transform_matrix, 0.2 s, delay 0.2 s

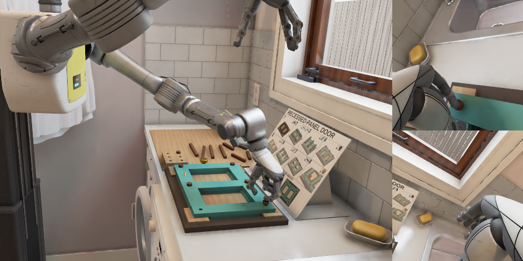R 626 -317 528, 0 0 -100, 99 -11 0, 104, tips 9 -10 133, 25 112 135, 7 113 135, -11 113 131. L 698 -159 64, -16 12 -98, -78 59 20, 11, tips 16 -30 122, 19 -69 122, 7 -47 80, -11 -44 71. Base. Camera 423 -1147 560, 7 96 -28, 100 -6 5
right matrix: 0.105 0.994 -0.003 0.626 0.994 -0.105 0.002 -0.317 0.002 -0.003 -1.000 0.528; gripper: 0.104; thumb: 0.009 -0.010 0.133; index: 0.025 0.112 0.135; middle: 0.007 0.113 0.135; ring: -0.011 0.113 0.131
left matrix: -0.602 -0.782 -0.163 0.698 -0.798 0.589 0.122 -0.159 0.000 0.204 -0.979 0.064; gripper: 0.011; thumb: 0.016 -0.030 0.122; index: 0.019 -0.069 0.122; middle: 0.007 -0.047 0.080; ring: -0.011 -0.044 0.071
base: 0.000 0.000 0.000

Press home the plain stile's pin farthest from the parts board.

right matrix: 0.105 0.994 -0.003 0.625 0.994 -0.105 0.001 -0.317 0.001 -0.003 -1.000 0.528
left matrix: -0.601 -0.782 -0.163 0.695 -0.799 0.588 0.124 -0.156 -0.001 0.205 -0.979 0.043; gripper: 0.013; thumb: 0.017 -0.031 0.122; index: 0.017 -0.073 0.125; middle: 0.006 -0.047 0.080; ring: -0.011 -0.043 0.071
